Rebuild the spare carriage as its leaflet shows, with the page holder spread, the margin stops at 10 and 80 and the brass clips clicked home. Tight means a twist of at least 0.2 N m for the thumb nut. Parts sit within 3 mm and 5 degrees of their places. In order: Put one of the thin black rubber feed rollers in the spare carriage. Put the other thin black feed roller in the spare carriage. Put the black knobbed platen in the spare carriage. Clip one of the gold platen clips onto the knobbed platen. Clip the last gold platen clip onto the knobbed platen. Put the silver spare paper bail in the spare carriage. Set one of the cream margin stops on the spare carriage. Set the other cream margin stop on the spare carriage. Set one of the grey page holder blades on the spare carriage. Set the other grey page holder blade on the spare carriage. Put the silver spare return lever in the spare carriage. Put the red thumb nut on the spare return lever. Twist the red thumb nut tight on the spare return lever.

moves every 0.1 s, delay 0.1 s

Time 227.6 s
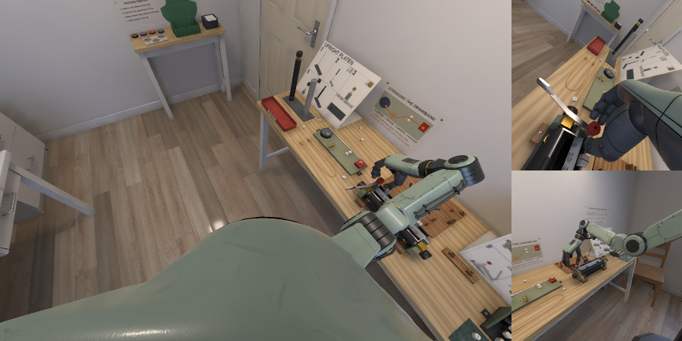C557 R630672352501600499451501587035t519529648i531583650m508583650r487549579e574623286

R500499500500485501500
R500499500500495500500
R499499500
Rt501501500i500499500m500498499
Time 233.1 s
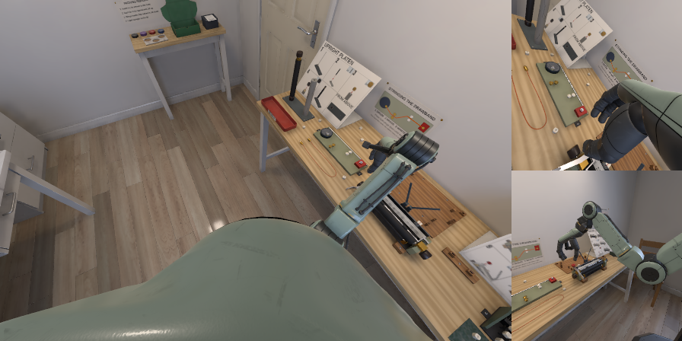C557 R612652357500600500551500586044t520525649i531588650m508587650r487548580e548646284

R486518482500475500500t500501500i500499500m500499500
R485519482500475501500t500506499i499497500m500497499r500500499
R485520482500475501500t500501500i500499500m500499500r499500500
R486519483500475501500t500502500i500499500m500498500r500500499
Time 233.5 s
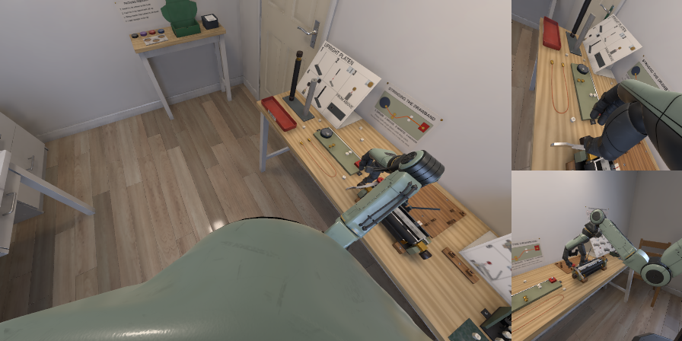C557 R606660350501600500517500599035t520530649i531584650m508583650r487548580e546649278

R486519483499475501500t500507498i500496499m500495499r500500498
R489521486499480501500t500499500i500499500m499500500r501500500
R494524493500490501500m500501500r500500501
R498519495
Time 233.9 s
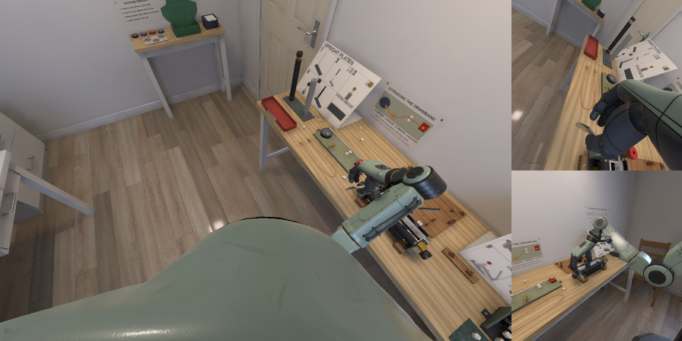C557 R600670342500600500480500598027t520535648i531581649m508580649r487548579e545651273

R501508493
R503502492500500500500
R503500491
R502500493
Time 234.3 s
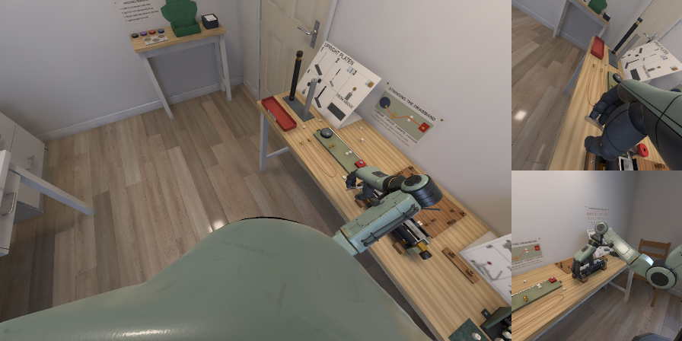C557 R601674340500600500479500598033t519531648i531583650m509583650r486548580e545652271

R502500496i500498500
Rm499496499
R501500498i499497500
Rm499496499
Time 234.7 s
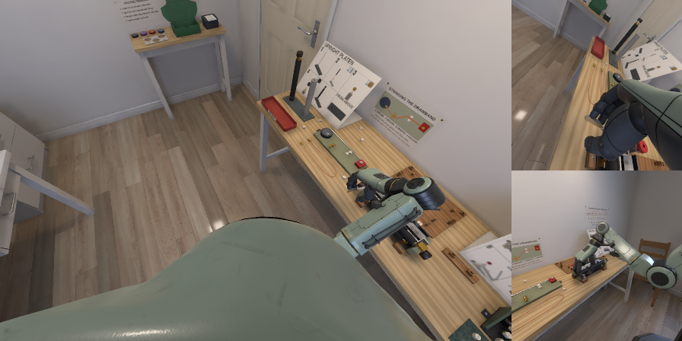C557 R601674338500600500479500598034t519531648i531583650m508584650r486548580e545652271

Rm500496499
R500497501m500496499
R499492504m500496499
R500486506500503500500t500496500i500503499m500500499
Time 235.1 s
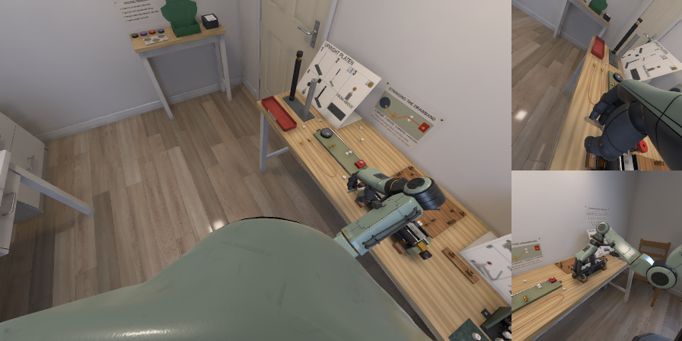C557 R601673339500600500479500598032t519531648i530581650m508582650r486548580e545652271

R503481508500508500500t500493500i500507500m500506500
R507480512500514500500m500508500
R510482516500519500500
R512483519500521500500
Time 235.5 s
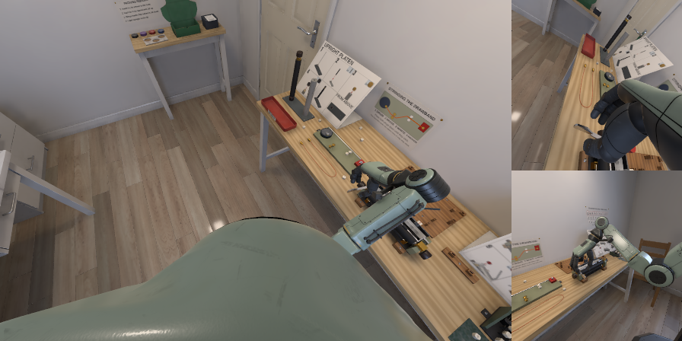C557 R603665343500600500495500600043t519525648i530587650m508587649r486548580e546650274

R512483518500522499500m500501501
R512483518500522499500
R512482518500522499500
R512483518500522499500
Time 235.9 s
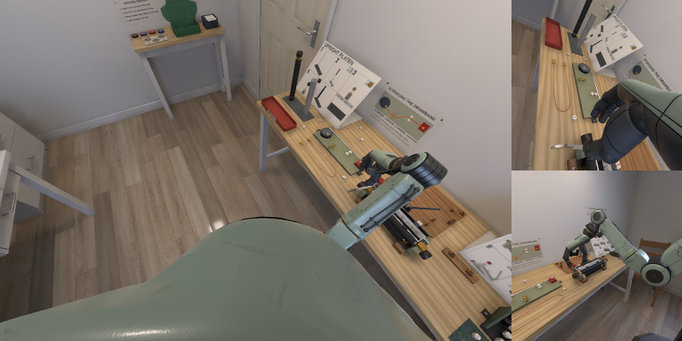C557 R609658351499600500529501596045t519524648i530588650m508589650r486548580e547648280

R512484518500522499500
R509488513500516500500
R503495506500507500500
R500499501
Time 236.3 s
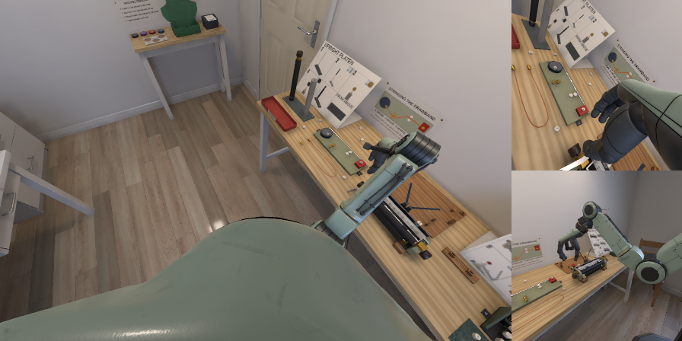C557 R613652358499600499554501584045t519524648i530588650m508589650r486548580e548645285

hold
R500500500500500499500
R500500500
hold
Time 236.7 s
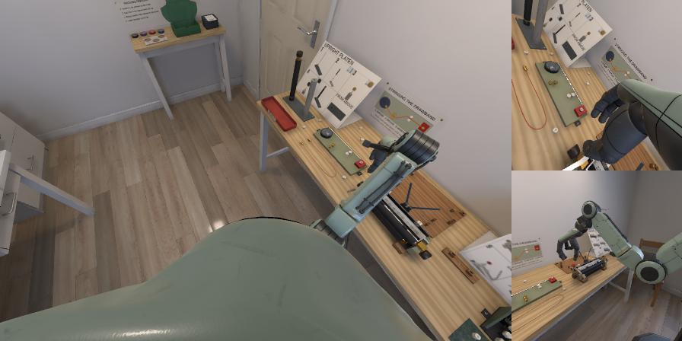C557 R613652358500600499554501584045t519524648i530588650m508588650r486548580e548645285

hold
hold
hold
hold
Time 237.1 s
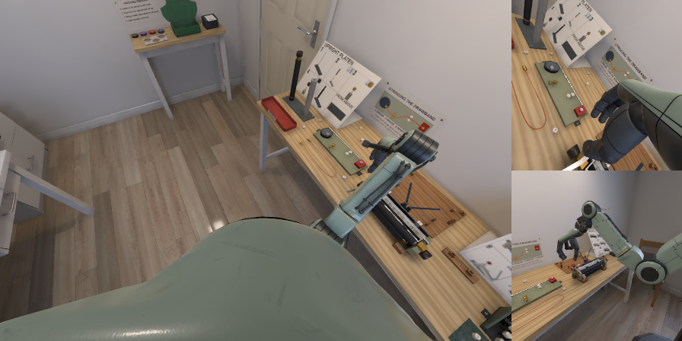C557 R613652358500600499554500584045t519524648i530588650m508588650r486548580e548645285

hold
hold
hold
hold
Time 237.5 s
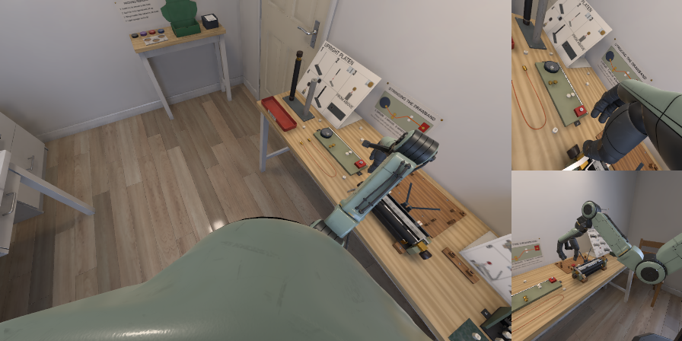C557 R613652358500600499554500584045t519524648i530588650m508588650r486548580e548645285

done
